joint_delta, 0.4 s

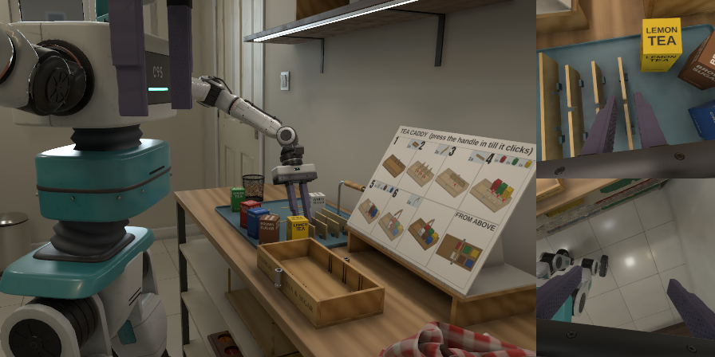R joints 165 74 -125 117 124 -115 45, 288 -359 417, 0 0 -100, 0 -100 0, 128. L joints 67 82 -94 97 107 -47 -58, 423 390 49, 22 -38 -90, -87 -50 0, 26. Torso joints 400. Base. Camera 454 -798 432, -11 97 -21, 99 11 1

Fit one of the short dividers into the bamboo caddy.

L499499500500499501501474 B500500500
